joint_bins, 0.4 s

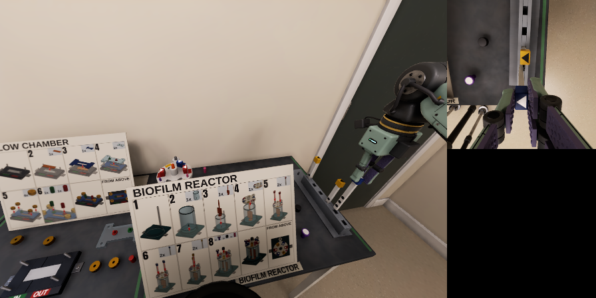R joints 100 111 -73 89 -68 107 -14, 542 -390 228, 0 0 -100, 17 -99 0, 13. Torso joints 599. Base. Camera 243 0 543, 80 0 -60, 0 -100 0

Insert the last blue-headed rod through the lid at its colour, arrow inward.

105 127 148 131 131 144 70 1 129 128 128 128
